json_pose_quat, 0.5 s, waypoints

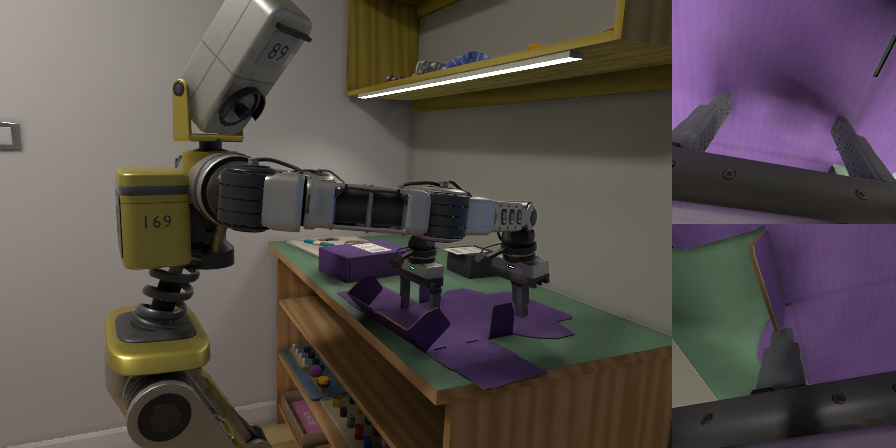R 637 -232 55, 18 0 -98, 1 100 0, 0. L 500 -57 15, 0 0 -100, 1 100 0, 100. Base. Camera -158 -912 400, 45 88 -17, 89 -45 2
{"right": {"position": [0.637, -0.232, 0.055], "rotation": [0.088, 0.003, 0.996, -0.001], "gripper": 0.000}, "left": {"position": [0.500, -0.057, 0.015], "rotation": [0.002, 0.006, 1.000, 0.000], "gripper": 0.100}, "base": [0.000, 0.000, 0.000]}

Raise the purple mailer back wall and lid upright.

{"right": {"position": [0.617, -0.232, 0.059], "rotation": [0.089, 0.002, 0.996, -0.001]}, "left": {"position": [0.501, -0.056, 0.003], "rotation": [0.001, 0.004, 1.000, 0.000]}, "base": [0.000, 0.000, 0.001]}
